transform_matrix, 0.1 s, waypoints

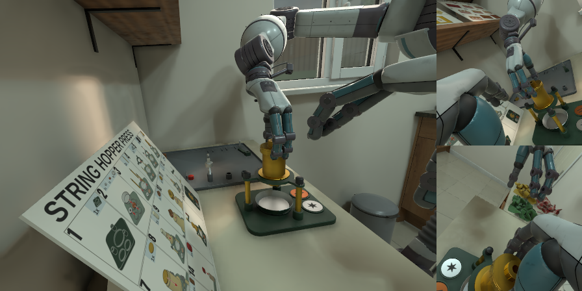R 596 -30 184, 0 -1 -100, -1 100 -1, 60, tips 22 17 153, 34 98 155, 9 98 155. L 535 191 234, 26 -36 -89, -51 73 -45, 119, tips 21 14 152, 30 -130 154, 6 -130 154. Base. Camera 742 435 344, -1 -95 -30, -100 4 -7
right matrix: -1.000 -0.009 0.003 0.596 -0.009 1.000 -0.012 -0.030 -0.003 -0.012 -1.000 0.184; gripper: 0.060; thumb: 0.022 0.017 0.153; index: 0.034 0.098 0.155; middle: 0.009 0.098 0.155
left matrix: -0.818 -0.513 0.258 0.535 -0.575 0.733 -0.364 0.191 -0.003 -0.446 -0.895 0.234; gripper: 0.119; thumb: 0.021 0.014 0.152; index: 0.030 -0.130 0.154; middle: 0.006 -0.130 0.154
base: 0.000 0.000 0.000

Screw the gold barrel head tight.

right matrix: -0.947 0.322 0.010 0.596 0.322 0.947 -0.005 -0.029 -0.012 -0.001 -1.000 0.184; gripper: 0.046; thumb: 0.022 0.032 0.152; index: 0.033 0.090 0.154; middle: 0.009 0.091 0.153
left matrix: -0.818 -0.516 0.252 0.536 -0.575 0.737 -0.356 0.192 -0.002 -0.437 -0.900 0.234; thumb: 0.021 0.013 0.152
